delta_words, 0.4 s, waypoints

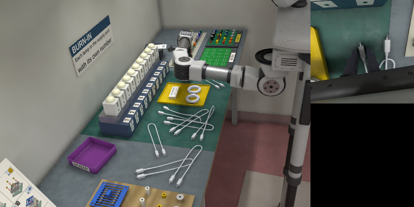R 38 905 1628, -17 98 3, 15 0 99, 20. Base. Camera 926, -7 56 83, 99 13 0

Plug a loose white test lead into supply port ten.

R right 1 down 7 tipaway 0 close 20
